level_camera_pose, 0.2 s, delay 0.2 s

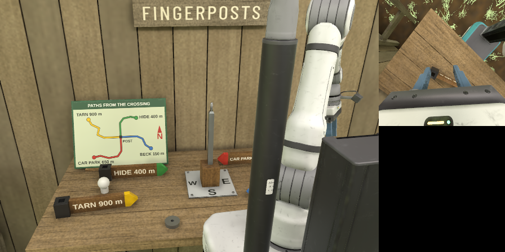R 516 473 995, 15 98 -12, -60 -1 -80, 53. Base. Camera 752, 0 40 92, 100 0 0
R629618499515598488440499420053 B500500500

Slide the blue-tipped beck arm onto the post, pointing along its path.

R618642509533594496490499400053
